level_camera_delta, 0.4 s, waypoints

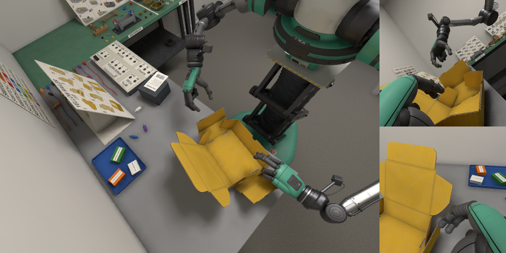R -14 587 432, 46 78 -41, -76 12 -63, 56, tips 15 12 124, 24 84 125, 7 83 125, -10 40 66, -21 39 59. L 197 683 195, -48 73 49, 50 69 -53, 95, tips 15 8 124, 23 -102 125, 6 -102 126, -10 -40 66, -22 -39 60. Base. Camera 1559, -10 87 48, 99 12 0

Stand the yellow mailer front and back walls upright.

R573487464515509529471t500512500i500485500m500487500r500500499l500499499 L529488458506500505501t500504499i500496499m500496500r500500500l500500500 B500500500
